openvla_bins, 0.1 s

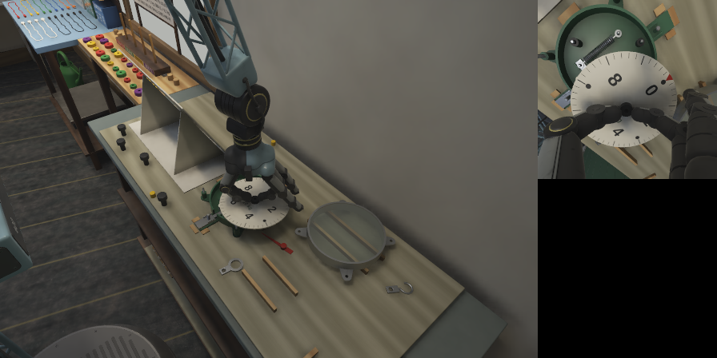R -33 49 860, 7 73 68, 100 -4 -5, 14, tips 0 -21 158, 30 99 175, 0 16 160, -30 105 172. Camera 722, 1 -72 -69

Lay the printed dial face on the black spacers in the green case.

121 121 138 129 129 129 0 128 128 128 128 128 128 128 128 128 128 128 128
